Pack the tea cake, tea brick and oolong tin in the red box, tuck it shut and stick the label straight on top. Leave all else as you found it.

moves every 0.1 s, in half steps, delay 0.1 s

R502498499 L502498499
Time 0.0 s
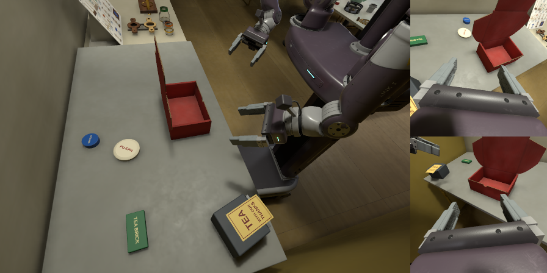C555 R544604420445540427419494558094e554519480 L531598326420553528528491596094e591501322

L501500497506496498500
L499502492514490492500
L494506485526478485500
L492510480540468477500
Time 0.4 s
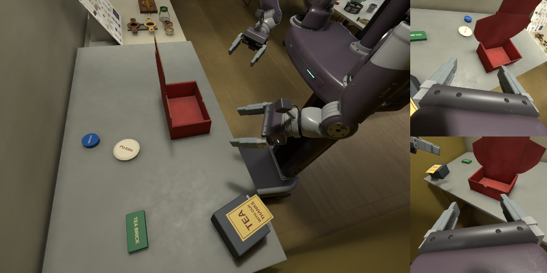C555 R544604419445540427419494558094e554518480 L530599325421555528519479596094e590501321

L490512476550462474500
L491512473553458470500
L491512473553454470500
L491512473553452470500
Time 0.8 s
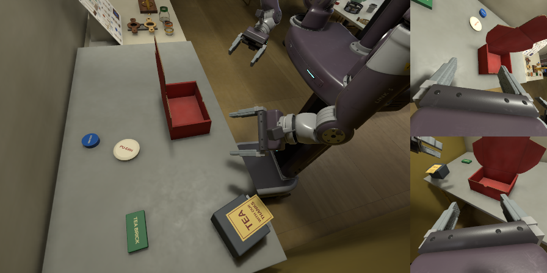C555 R544604419445540427419494558094e554518480 L528602319425560526483443580094e586501316

L492514475553452470500
L491512473551452471500
L490512474549450472500
L490512474549448472500
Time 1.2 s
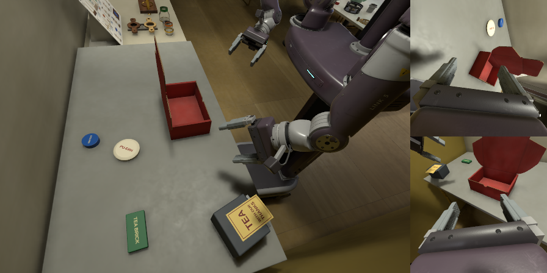C555 R544604419445540427419494558094e554518480 L525605314429566525445427540094e582501312

L491512473547448472500
L491512471547448472500
L491512473545446473500
L491512473545446471500
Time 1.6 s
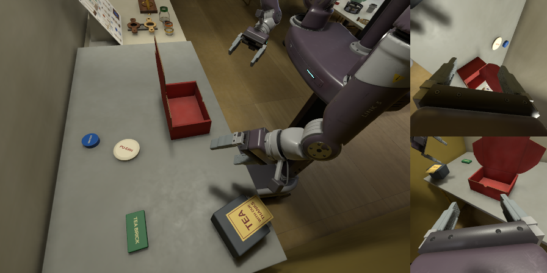C555 R544604419445540427419494558094e554518480 L523608308434572523425435488094e578501309

L491512473545444471500
L491512473543442474500
L490512476542442475500
L491512473540442475500
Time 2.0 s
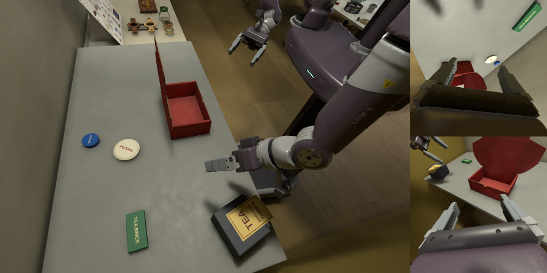C555 R544604419445540427419494558094e554518480 L520611302440577522430463439094e574503306

L491510473538442476500
L492510475538442476500
L492508480530450479500
L494506485520466485500
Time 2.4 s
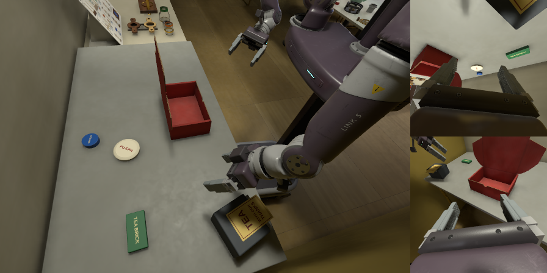C555 R544604419445540427419494558094e554518480 L518614296445581520458494409094e572504304

L499502492512480493500
L501500497
hold
hold
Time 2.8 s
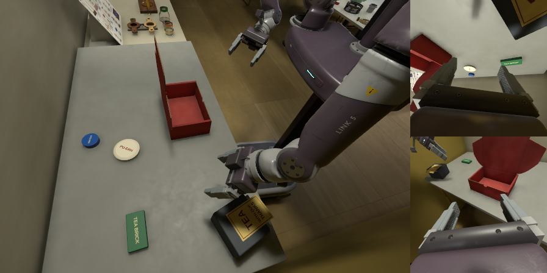C555 R544604419445540427419494558094e554518480 L518614295446582520466500406094e571505304

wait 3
L503496501
hold
L503496501
hold
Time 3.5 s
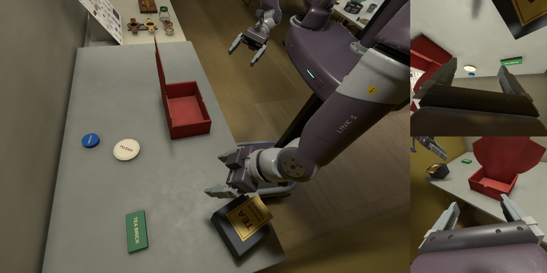C555 R544604419445540427419494558094e554518480 L518614296446582520466500406094e571504304

hold
B501500499
B509503496
B522509491
B536514486
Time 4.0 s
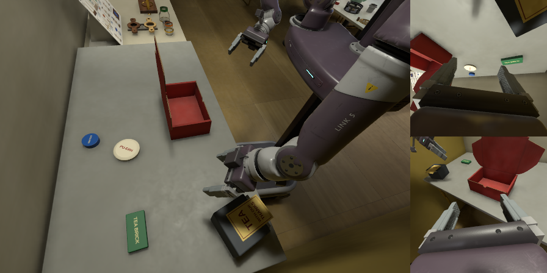C555 R542603419444540427419494559094e551518478 L514613296446582520465500406094e566504302

B547517481
R491502495 B553519478
B553519478
B548517481
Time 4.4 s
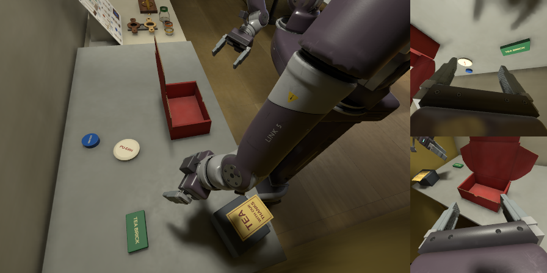C555 R521604412440541431423494564094e536519472 L486614291448582524459500409094e540504295

B539514484
B526509489
B512504495
hold
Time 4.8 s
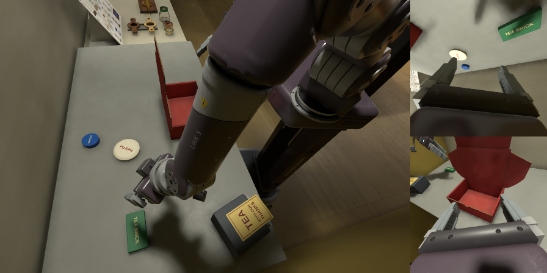C555 R510604410438541433425494566094e528519470 L471614290449582526456500410094e526504292

hold
hold
hold
hold
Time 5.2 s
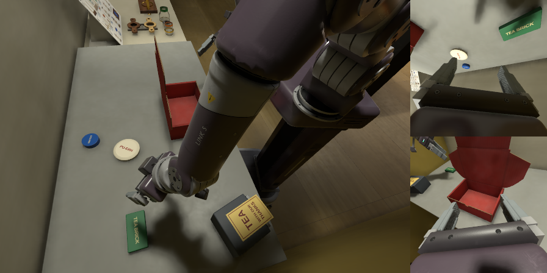C555 R512604411437540433425494566094e527519469 L472614290448582525456500410094e526504292

L500500500
hold
hold
hold
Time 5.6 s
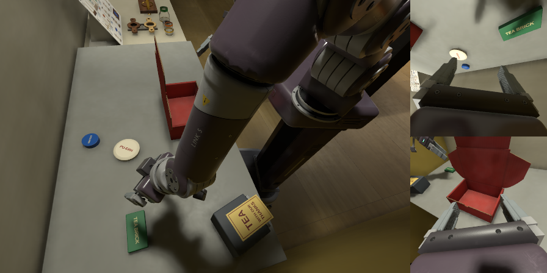C555 R511604410437540433425494566094e527519469 L472614290449582525456500410094e526504292

L494506511500502500500
L483516526500506500500
L468526545500510500500
L458536562500514500500
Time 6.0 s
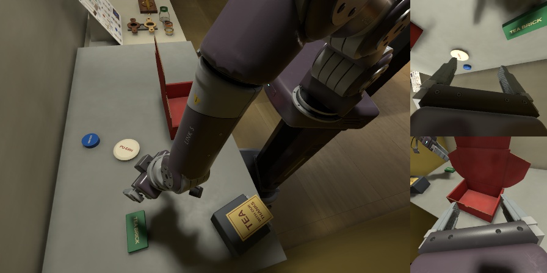C555 R511604410437540433425494566094e527518469 L468618295450582528452500412094e522508295

L451542571500516500500
L449544577501518502500
L447546577501518502500
L446546575499518503500
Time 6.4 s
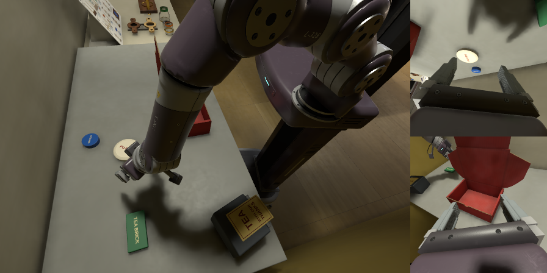C555 R511604410437540433425494566094e527518469 L456628312454582534441501419094e511518303

L447544573498516501500
L454540568500514500500
L464530551501512502500
L477518533501508502500
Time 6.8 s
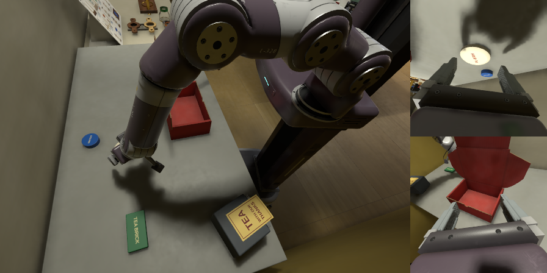C555 R511604410437540433425494566094e527518469 L446637326458582539432500426094e504529312

L491506514
hold
hold
L502498499
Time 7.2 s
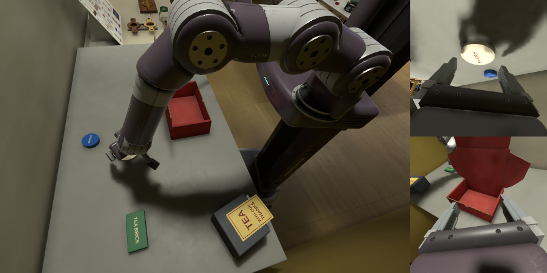C555 R511604410437540433425494566094e527519469 L444638328458582539432500427094e503531313

hold
L500504504
L498514512
L495522515
L490530517
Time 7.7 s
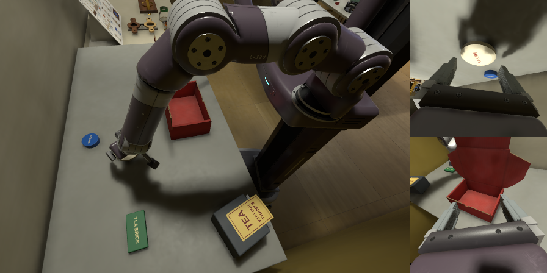C555 R511604410437540433425494566094e527519469 L444640329458582539432500427094e503534314

L486530519
L489526515
L493518509500500500496
hold
